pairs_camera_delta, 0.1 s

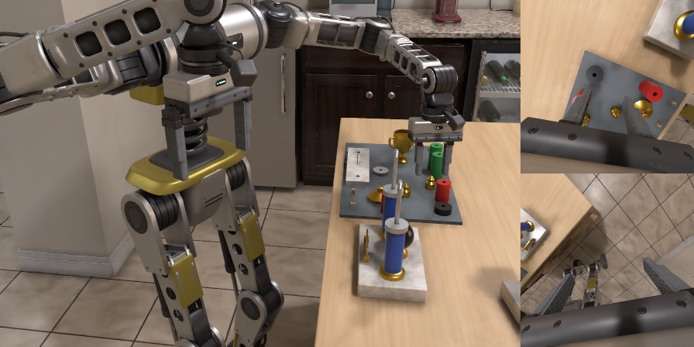R -65 -25 741, 3 90 44, -65 35 -68, 110. L 397 -9 1253, 3 94 34, -100 3 3, 50. Camera 668, -3 -90 -44

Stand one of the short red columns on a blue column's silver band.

R: position x=+0 y=+0 z=+0 | L: position x=+34 y=+2 z=+32 rotation rx=+4.6 ry=-0.6 rz=-0.2
